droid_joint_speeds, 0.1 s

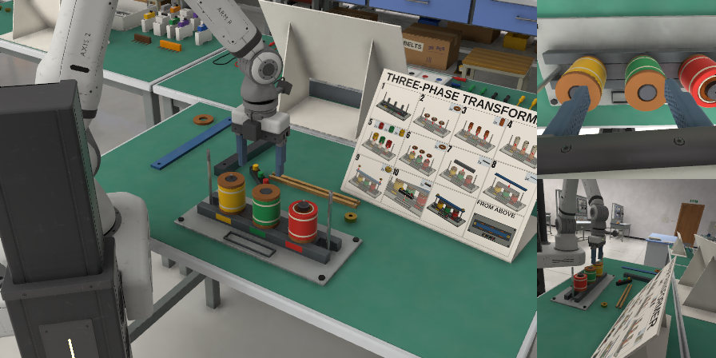R joints 76 14 130 0 36 -35, 153 -371 952, 0 0 -100, -64 -77 0, 77. Torso joints 505. Base. Camera -971 -178 1620, 84 -16 -52, -18 -98 0

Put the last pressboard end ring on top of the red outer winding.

[-0.68, 0.15, -0.15, -0.02, 0.00, 0.13, 0.30, 0.000, 0.000, 0.000, 0.00]
